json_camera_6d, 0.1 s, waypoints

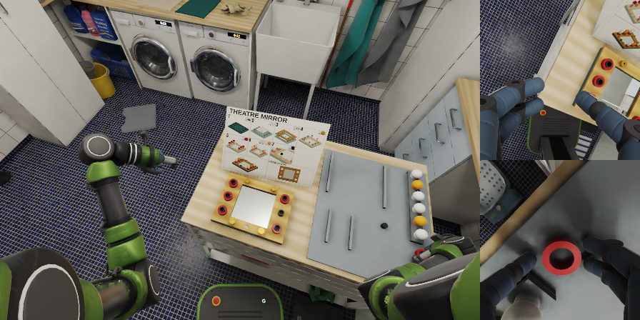R 692 354 890, -1 54 84, -82 47 -32, 48, tips 0 -33 145, 12 32 147, -12 32 147. L -249 24 793, 19 27 94, 98 -16 -15, 32, tips 0 25 146, 12 -24 147, -12 -24 146. Base. Head 0 57. Camera 967, 0 -54 -84
{"right": {"position": [0.692, 0.354, 0.890], "rotation": [0.571, 0.693, -0.440, -0.821, 0.472, -0.320], "gripper": 0.048, "thumb": [0.000, -0.033, 0.145], "index": [0.012, 0.032, 0.147], "middle": [-0.012, 0.032, 0.147]}, "left": {"position": [-0.249, 0.024, 0.793], "rotation": [-0.108, -0.951, 0.291, 0.976, -0.157, -0.151], "gripper": 0.032, "thumb": [0.000, 0.025, 0.146], "index": [0.012, -0.024, 0.147], "middle": [-0.012, -0.024, 0.146]}, "base": [0.000, 0.000, 0.000], "head": [0.001, 1.000]}

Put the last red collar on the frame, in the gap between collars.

{"right": {"position": [0.692, 0.354, 0.891], "rotation": [0.571, 0.693, -0.440, -0.821, 0.472, -0.321], "gripper": 0.038, "thumb": [0.000, -0.028, 0.145], "index": [0.012, 0.027, 0.147], "middle": [-0.012, 0.027, 0.147]}, "left": {"position": [-0.249, 0.024, 0.793], "rotation": [-0.111, -0.951, 0.290, 0.977, -0.158, -0.144], "gripper": 0.032, "thumb": [0.000, 0.025, 0.146], "index": [0.012, -0.024, 0.147], "middle": [-0.012, -0.024, 0.146]}, "base": [0.000, 0.000, 0.001], "head": [-0.013, 0.996]}
